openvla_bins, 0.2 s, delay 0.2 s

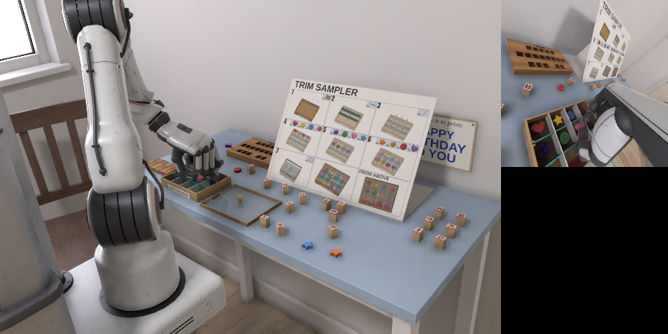R -143 37 1329, 11 91 41, 98 -3 -19, 4, tips 24 47 155, 25 82 157, 9 62 95, -14 59 85, -30 58 77. Base. Camera 623, -8 -90 -43

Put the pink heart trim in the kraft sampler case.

128 128 128 128 128 128 11 128 127 128 128 130 128 128 128 128 128 128 128 128 128 128 128 128 128
